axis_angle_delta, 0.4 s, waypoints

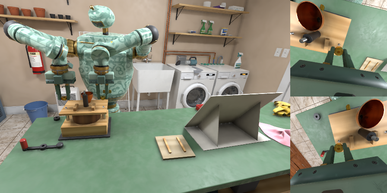R 496 -172 195, 0 -1 -100, -3 100 -1, 27. L 495 5 196, 1 0 -100, -3 100 0, 26. Base. Camera 1195 81 493, -90 18 -39, 17 98 6

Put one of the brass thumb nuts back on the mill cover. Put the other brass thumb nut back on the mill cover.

right position: 0.0 0.1 -2.4; rotation: 0.79 0.61 -0.01 0.5; gripper: 0.0
left position: 0.1 0.0 -2.6; gripper: 0.0
base: 0.0 0.0 0.0
